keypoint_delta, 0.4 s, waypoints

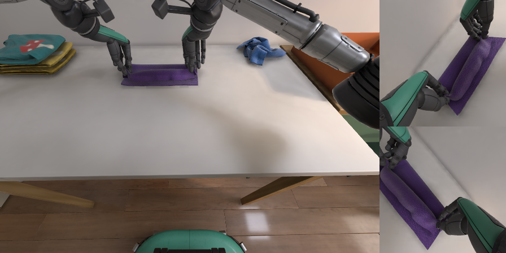R 5 252 437, 5 99 -10, -30 11 95, 0, tips 18 40 126, 22 57 127, 2 47 126, -13 47 121, -28 49 109. L -214 254 424, -3 100 -9, -37 -10 -92, 0, tips 17 -37 125, 23 -53 126, 7 -51 127, -13 -47 122, -28 -49 110. Base. Head 0 32. Camera 1086, 0 81 59, 100 0 0

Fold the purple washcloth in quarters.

R502484499496503512496501512t502539480i497477490m503490494r500500500l500500500 L500480510500500500500500500t503461480i496524489m498514492r500500500l500500500 B499499500 E502500
